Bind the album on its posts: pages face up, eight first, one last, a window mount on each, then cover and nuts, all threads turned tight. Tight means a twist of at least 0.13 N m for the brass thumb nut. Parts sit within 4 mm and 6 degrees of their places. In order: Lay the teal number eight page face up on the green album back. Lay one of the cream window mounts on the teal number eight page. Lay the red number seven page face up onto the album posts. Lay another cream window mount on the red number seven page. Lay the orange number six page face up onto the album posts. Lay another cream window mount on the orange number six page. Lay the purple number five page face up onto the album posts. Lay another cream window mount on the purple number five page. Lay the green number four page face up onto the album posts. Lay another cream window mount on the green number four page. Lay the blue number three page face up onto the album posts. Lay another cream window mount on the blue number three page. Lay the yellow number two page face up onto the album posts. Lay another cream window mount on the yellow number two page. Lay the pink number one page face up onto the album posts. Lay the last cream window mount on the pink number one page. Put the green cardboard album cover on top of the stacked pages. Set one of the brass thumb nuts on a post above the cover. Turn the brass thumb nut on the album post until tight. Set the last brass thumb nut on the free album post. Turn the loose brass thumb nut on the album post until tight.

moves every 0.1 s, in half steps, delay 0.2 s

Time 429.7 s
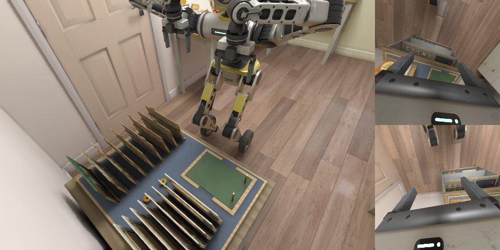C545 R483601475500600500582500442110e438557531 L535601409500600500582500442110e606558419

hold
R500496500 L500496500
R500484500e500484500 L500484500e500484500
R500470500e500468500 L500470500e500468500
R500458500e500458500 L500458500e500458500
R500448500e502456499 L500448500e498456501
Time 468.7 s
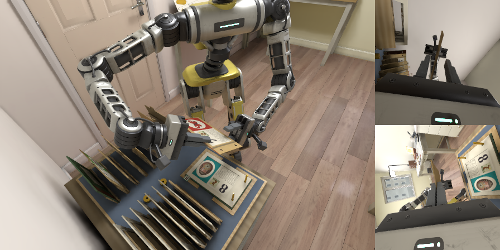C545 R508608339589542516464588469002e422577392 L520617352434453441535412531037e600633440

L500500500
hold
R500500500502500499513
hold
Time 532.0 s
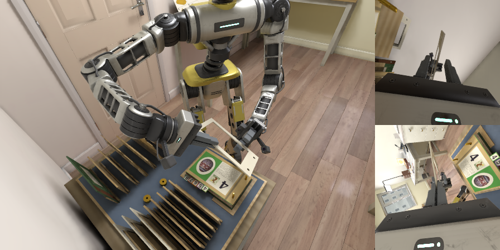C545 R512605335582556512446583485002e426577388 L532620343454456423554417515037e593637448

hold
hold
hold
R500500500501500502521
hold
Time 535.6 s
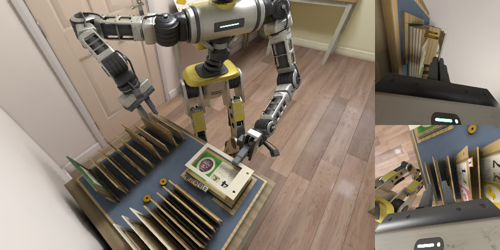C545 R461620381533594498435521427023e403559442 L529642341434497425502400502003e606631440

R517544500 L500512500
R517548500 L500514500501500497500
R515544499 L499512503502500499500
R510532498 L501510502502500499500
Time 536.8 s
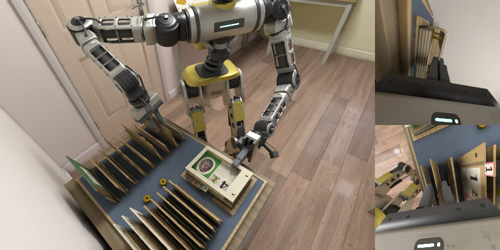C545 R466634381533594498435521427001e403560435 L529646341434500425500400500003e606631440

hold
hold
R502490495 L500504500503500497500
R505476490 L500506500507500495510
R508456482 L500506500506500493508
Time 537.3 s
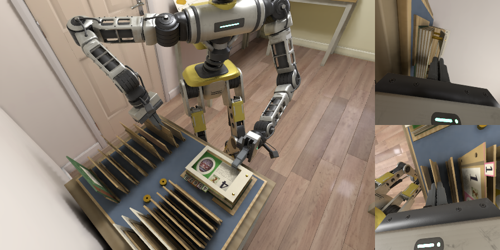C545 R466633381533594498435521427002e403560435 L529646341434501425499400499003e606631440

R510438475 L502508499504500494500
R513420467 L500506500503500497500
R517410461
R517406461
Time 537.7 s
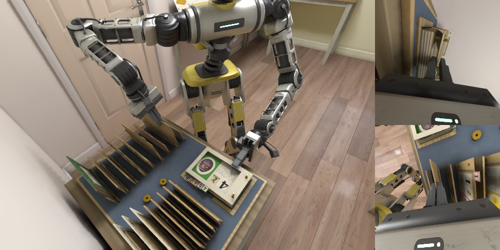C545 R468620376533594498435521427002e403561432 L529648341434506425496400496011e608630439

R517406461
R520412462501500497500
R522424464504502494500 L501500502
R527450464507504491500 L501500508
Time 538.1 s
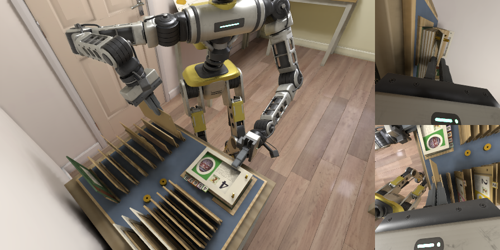C545 R472600367533594498435522427002e406564420 L529648341434506425496400496011e608630439

R532476466512508487500 L505498518
R539500468515510479500 L508496531
R542516469519512476500 L511488541
R543524468520512473500 L512466536
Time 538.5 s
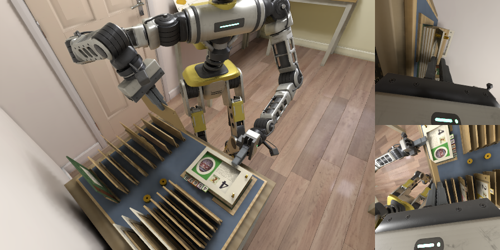C545 R479593360543590504435535433002e410567409 L530647345434506425496400495011e609631443

R543526468522514472500e511510474 L512448525499502503526
R543526468522514472500e511508479 L506446515495506508500
R543524468520512473500 L499452509490510512500
R543524468520512473500 L491462504486514518500
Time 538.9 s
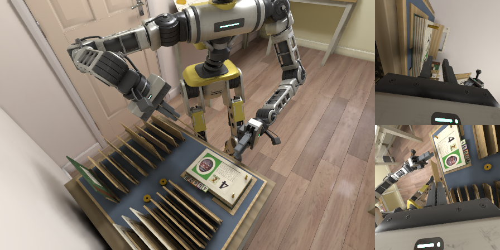C545 R488599353561578513438558447002e413569403 L532638351433503426498400497037e616630447

R542524469522514472500 L487468501483518522500
R542524469522514472500 L487474501481518522500
R541522467520512475500 L488474502481518522500
R538520470517512478500 L488474502483518524500e487492471
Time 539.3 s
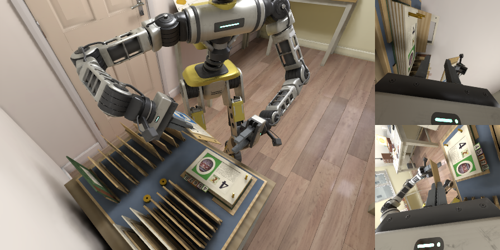C545 R497604346577561518448577463002e417574398 L530631352425484435513401509037e616628443

R531518475515510479500 L488474502483518524500
R521512483511508485500 L489474504481518522500
R513506489505504492500 L491476505482518520500
R507502495503502497500 L493480503487514516500
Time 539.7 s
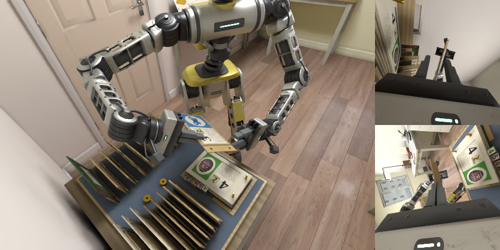C545 R504608341586547518458587476002e421578393 L527625352422463449532407519037e612627437

L494488502492508512500
hold
L500498500
hold
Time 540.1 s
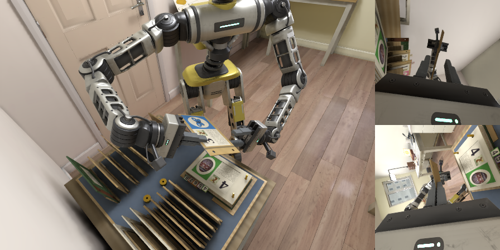C545 R505608340587545518459588478002e421579393 L526622353422453458541412522037e608627433

hold
L494496496
L488490492
L478482487
L470478484
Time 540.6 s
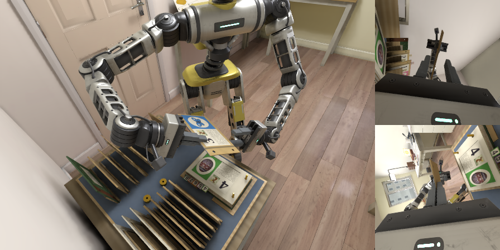C545 R505608340587545518459588478002e421579393 L525621352423453458541412522037e607626432

L475482486
L483488489
hold
L497496499
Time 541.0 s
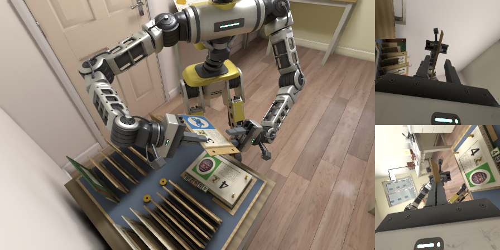C545 R505608340587545518459588478002e421579393 L520617349423453457541412522037e604626429

hold
L500500500500502500464
hold
L500500500500500500500
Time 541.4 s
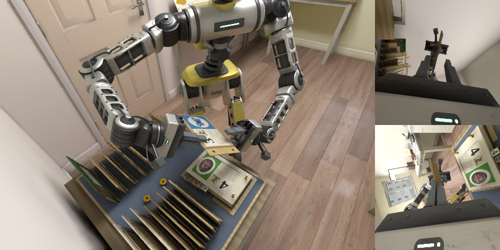C545 R505608340587545518459588478002e421579393 L520617349422453458541412522025e604625429

hold
R500500500500500500513
hold
hold
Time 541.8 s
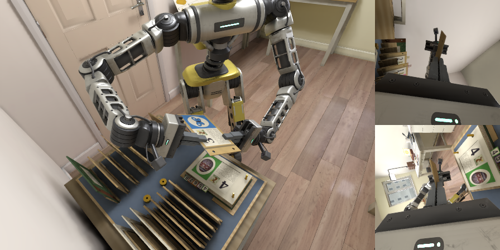C545 R505608340587545518459588478007e421579393 L520617349422453458541412522002e604625429

hold
R495498498
R484492498
R467482493 L500502500
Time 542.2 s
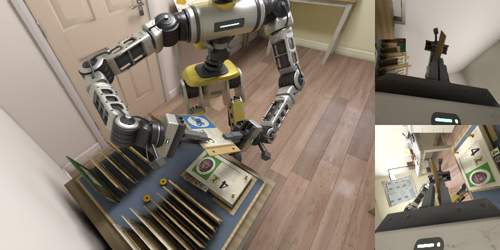C545 R505608340587545518459588478015e421579393 L520617349422453458541412522002e604625429

R448474488498500501500 L501508497503498497500
R441472480494500502500 L504516494506494493500
R443476475487500505500 L507524491508490488500
R450486466480500510500 L512534487511486485500
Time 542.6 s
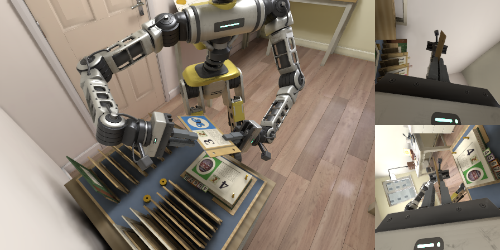C545 R495603337587546517458588476015e419577395 L520619349422456455539410521002e604626430

R456494459473500513500 L516542485514484482500
R464500456469500514500 L518548485515482479500
R465502453467502515500 L517550483517480478500
R465500453467502515500 L515550483517480478500
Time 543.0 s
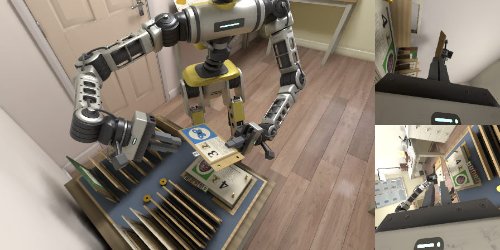C545 R485601329583556508451578461015e420575394 L523627345423472443524404516002e607627434

R463500454467500515500 L518548485517482478500
R463500454467500515500 L518544486516484481500
R462500452469502514500 L515538488513484484500
R460512451469502514500 L511530489508488488500
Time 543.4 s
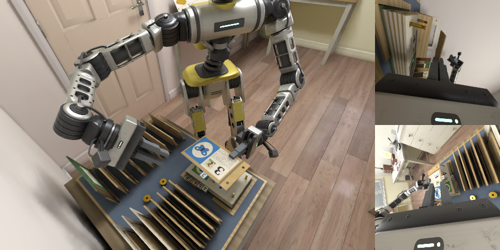C545 R477601319576564492443560443015e420574393 L527638342429491430507400505002e608629437

R457530450469500514500 L506520493505494492500
R454548447470500512500 L505510496504496494500
R449564447472500511500
R450572448475502512500
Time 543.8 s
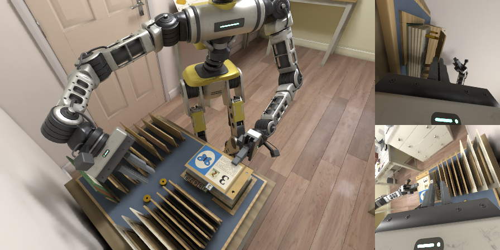C545 R468607308570568477438540432015e421575392 L529642340433500425500400500002e607630439

R460570451476502511500
R474556461482500509500
R490538474489500504500
R499520487
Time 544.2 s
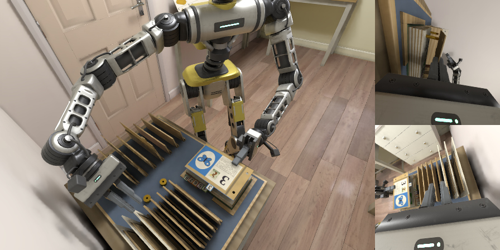C545 R459622297564568464436522427015e425580389 L529642340434500425500400500002e607630439

R500508496
hold
hold
R504504499 L500502500
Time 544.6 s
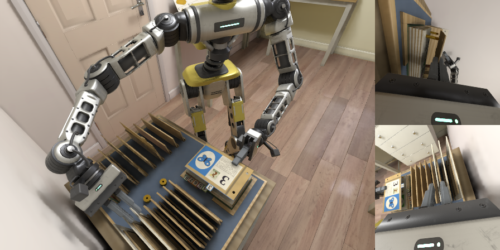C545 R459624296564568463436521427015e426581388 L529642341434500425500400500002e607630439

R509508495 L500504500
R516518492 L500508500
R521522488 L500512500
R525526486 L500514500499500503500
R522524485 L502512499
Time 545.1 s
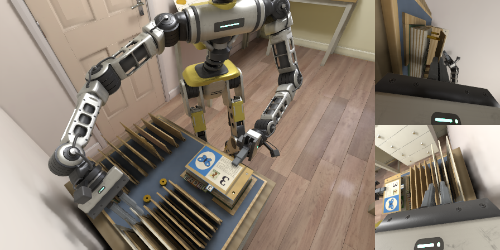C545 R462627295564568464435521427015e429583386 L529644340434500425500400500002e607630439

R515518490 L502508499
R509508495 L500506500
R504504499
hold
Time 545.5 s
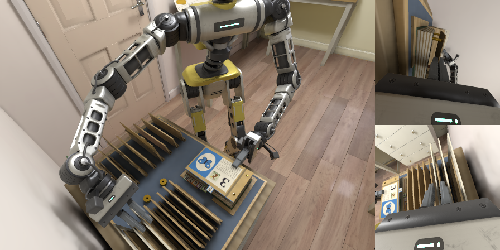C545 R466631292564568464436521427015e433585384 L529646340434499425501400501002e606631439

R500500500
R500498500500500500485
hold
R500500500
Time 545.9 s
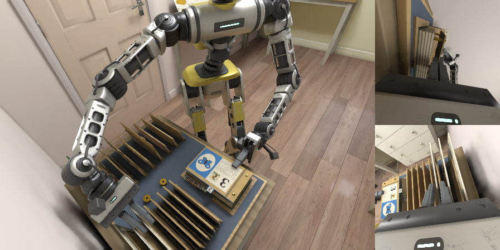C545 R466632292564568464436521427014e433585384 L529646340434499425501400500002e606631439

hold
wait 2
R500490500499500503500 L500500500500500500510
R500474500497500503500 L500500500500500500509
R500450500494500507500 L500502500503500497500
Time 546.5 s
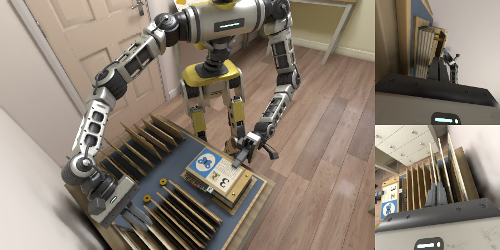C545 R466631292564568464435521427002e432584384 L529646340434499425501400500002e606631439

R500432500490500508500e473464513 L500504500504500494500
R503418503490500508500 L502504499506500493500
R507416508494500507500 L503504501507500495500
R518432519501502504500
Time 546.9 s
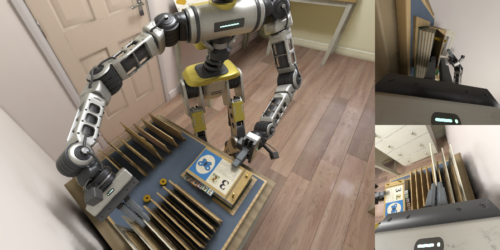C545 R466620292560569460434514426002e427578387 L529647340434503425498400498011e607630438

R530454529512504498500 L501500502502500499500
R543478539522504490500 L502500512
R550492545528504485500 L507498523
R552500551532504483500 L512490536
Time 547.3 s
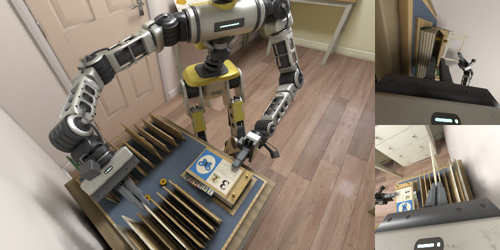C545 R471606297559571461433516428002e424574389 L529647341434506425496400496011e608630439

R554500552533504485500 L516480541
R554500552533504485500 L516460535499500503500
R556500551532506483500 L515442522498500505526
R554500552532506483500 L510444509495498515500
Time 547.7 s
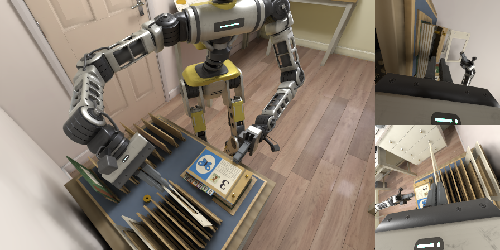C545 R484606309567571478434543438002e424574389 L532642349434505425497400496011e614630446

R554500550532504483500 L507458502490496525500
R554498550532504483500 L506468498489496532500
R554498550532506483500 L507474495487496533500
R554496550532506483500 L507476495488494535500
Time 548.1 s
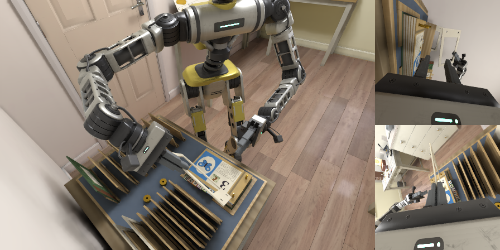C545 R496606320575566492439564454002e423575390 L534632350436490424513401501037e612633450

R554498550532504483500 L507478495488494535500e458518512
R548498546529504487500 L507478495488494535500e461512504
R540498538525504488500 L507478495487494533500
R529498525518502491500 L506482498491496527500
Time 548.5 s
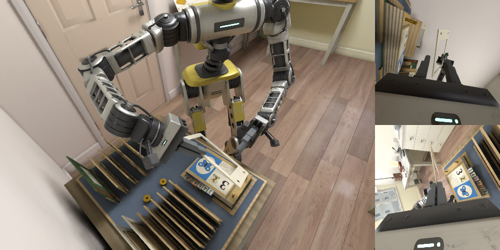C545 R506605330581558502445578472002e423577390 L536628349443470424535407510037e603637453

R518498514510502494500 L506488498495498519500
R509498507 L504492499495498510500
R501500504502500499500
hold
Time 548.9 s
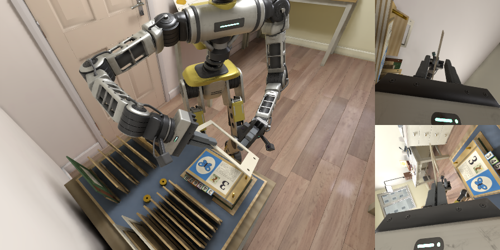C545 R512605335585553507449584482002e423578390 L537624349452456425551415517037e598638453

hold
L496496495
L491492488
L487484477
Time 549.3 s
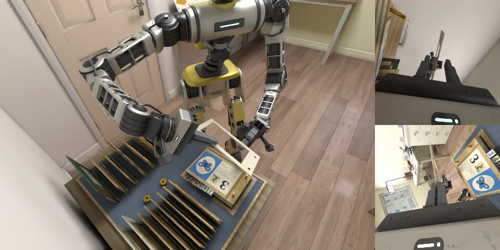C545 R512605335585553507449584483002e424578390 L537624349452455425551416518037e597638453

L483480472503500501500
L485482478
L491490487
L497496493
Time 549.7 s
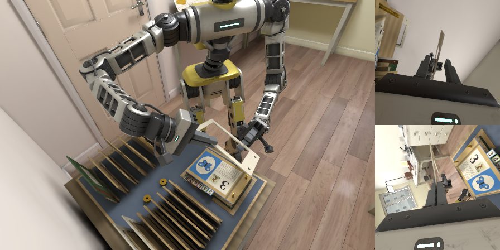C545 R512605335585553507449584483002e424578390 L534620344452455424551416517037e594637448

hold
hold
L500498500500500500464
hold
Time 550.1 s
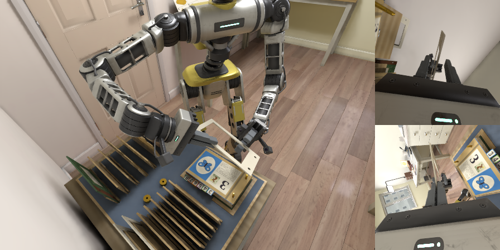C545 R512605335585553507449584483002e424578390 L533620343452456424551416517037e594637447

L500500500
hold
R500500500500500500521
hold
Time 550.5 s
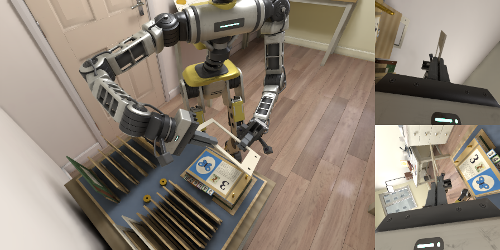C545 R512605335585553507449584483002e424578390 L533619343452456424551416517003e594637447

hold
hold
R497500499
R489494498
R474486499498500501500
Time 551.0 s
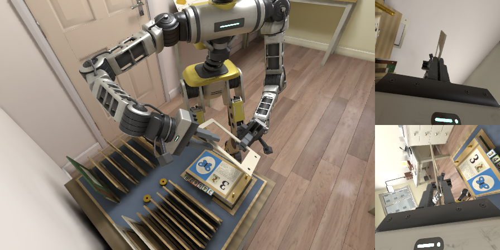C545 R511605335585553507449584483023e424578390 L533620343452456424551416517003e594637447

R451478500495498504500 L498506501500500496500
R432476502492496507500 L497512499501502491500
R420484509485492512500 L495524498504502483500
R415496518479488517500 L492534497506504476500
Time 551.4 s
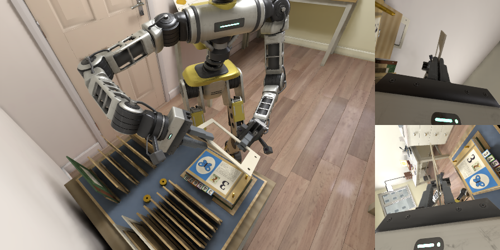C545 R504602335583555507447583480023e420575394 L533620343451457424550415517003e595636447

R410502522476486520500 L490542497508504471500
R410504522474486523500 L492550497509504467500
R410504522474486523500 L492552497508506465500
R410506522474486523500 L492552497510506464500
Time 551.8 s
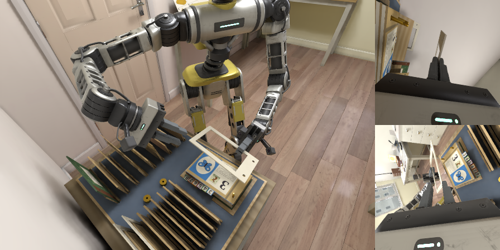C545 R485601339575566504440571463023e413571403 L531628342443470424533406511003e600635445

R410508522474486521500 L494548496509504469500
R410510522474488521500 L495540498507502474500
R408522523477488519500 L495530498505502481500
R406534523481488518500 L497516499504502488500
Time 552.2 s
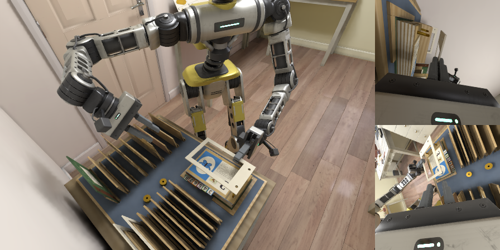C545 R465602343564577496435551444023e407566415 L530639341435490425510401504003e605632442

R404544524482490515500e485486555 L498508501
R406550523482492515500 L500502500
R414552520482492514500
R425550518485492512500
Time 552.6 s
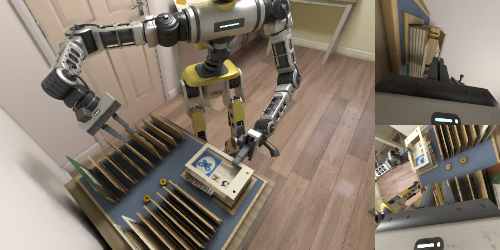C545 R442611349553584488434531432023e404563427 L529643341434497425502400502003e607631440

R453540512491494510500
R478526504
R494514500
R500504500498500501500
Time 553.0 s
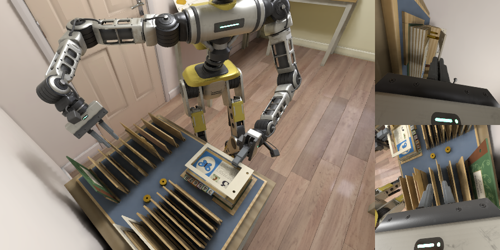C545 R431619352548586483435522427023e403561432 L529642341434497425502400502003e607631440

hold
R500500500
hold
hold
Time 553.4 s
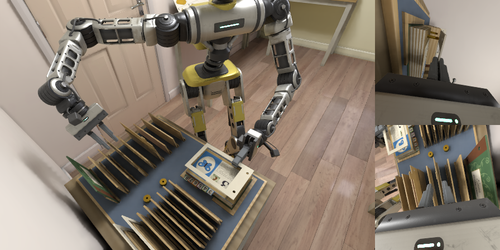C545 R431620352547586482435521427023e403560432 L529642341434497425502400502003e607631440

R504506499 L500502500
R509516496 L500504500
R517530494 L499508498501500497500
R522542491 L499510498
R525544493 L500512500502500499500
